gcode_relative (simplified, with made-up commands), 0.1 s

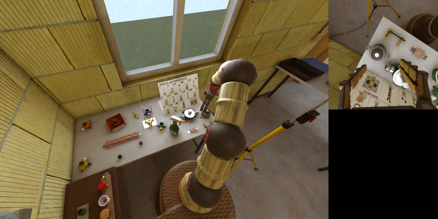R 523 -420 140, 1 0 -100, -53 85 0, 104. Base. Camera 47 157 946, 57 -23 -79, -38 -93 0

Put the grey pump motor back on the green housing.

G91 G1 X-2.4 Y-9.6 Z-5.9 A-0.2 B0.0 C3.0 S104.2
